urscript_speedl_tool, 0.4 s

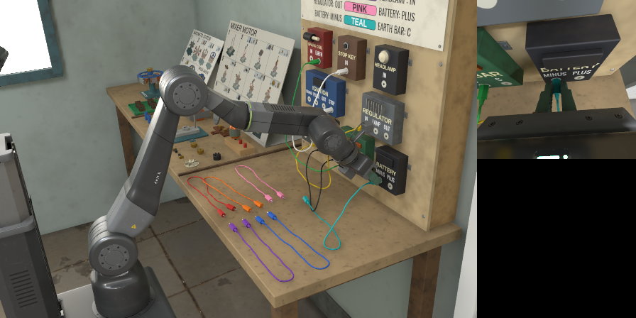R 331 636 1199, 62 73 29, 42 0 -91, 13. Base. Camera 1541, -3 42 91, 100 6 0

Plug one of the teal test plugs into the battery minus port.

speedl(in_tool([0.014, -0.001, 0.005, 0.00, 0.06, 0.00]), a=5)
rq_move(255)
set_base([-0.002, 0.000, -0.001])
